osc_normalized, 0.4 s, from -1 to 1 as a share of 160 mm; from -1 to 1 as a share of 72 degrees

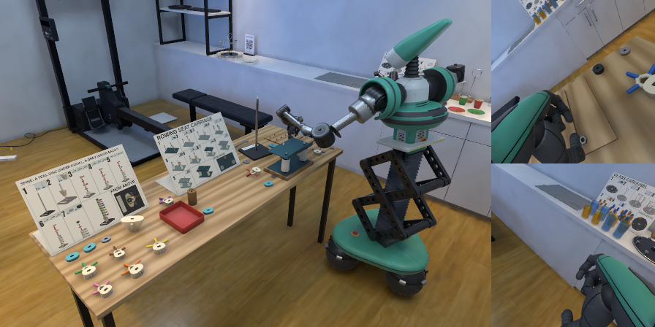R 547 -363 169, 27 22 -94, 64 -77 1, 34, tips 16 13 110, 15 80 110, 6 44 74, -10 40 66, -21 39 60. L 478 355 60, 0 -1 -100, -38 93 -1, 9, tips 17 -30 106, 18 -65 107, 7 -44 74, -10 -40 66, -21 -39 59. Base. Camera -1009 1512 940, 76 -43 -49, -49 -87 1

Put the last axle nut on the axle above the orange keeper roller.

[0.000, 0.000, 0.000, 0.000, 0.000, 0.000, 0.29, 0.000, 0.000, 0.000, 0.000, 0.000, 0.000, 0.000, 0.000, 0.000, 0.000, 0.000, 0.000, 0.000, 0.000, 0.000, -0.002, 0.061, -0.187, -0.004, 0.002, -0.072, 0.78, -0.001, 0.012, 0.007, 0.001, -0.008, 0.005, -0.004, 0.003, 0.005, 0.000, 0.000, 0.000, 0.000, 0.000, 0.000, 0.000, 0.000, 0.000]
